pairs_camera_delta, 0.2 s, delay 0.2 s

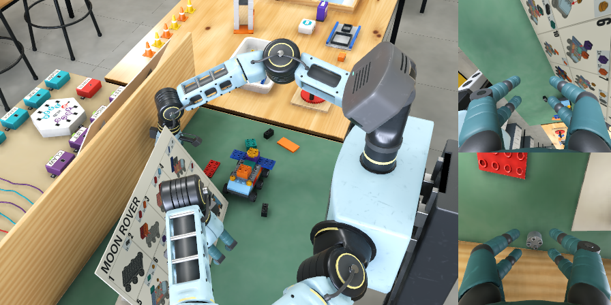R -172 30 1427, -9 69 72, -23 69 -69, 44, tips 18 -30 131, 19 30 131, -19 30 131, -19 -29 131. L -36 195 1051, 20 54 82, -75 -46 48, 43, tips 19 30 131, 19 -29 131, -19 -30 131, -19 30 131. Base. Camera 1973, -3 -71 -71

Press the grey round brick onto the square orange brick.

R: position x=+3 y=+11 z=+11 rotation rx=+0.0 ry=+0.0 rz=-0.1 grip=+1 thumb thumb_x=+0 thumb_y=+0 thumb_z=+0 index index_x=+0 index_y=+0 index_z=+0 middle middle_x=+0 middle_y=+0 middle_z=+0 ring ring_x=+0 ring_y=+0 ring_z=+0 | L: position x=+0 y=+0 z=+0 grip=+1 thumb thumb_x=+0 thumb_y=+0 thumb_z=+0 index index_x=+0 index_y=+0 index_z=+0 middle middle_x=+0 middle_y=+1 middle_z=+0 ring ring_x=+0 ring_y=+0 ring_z=+0 | base forward=+0 left=+0 turn_left=+0.0
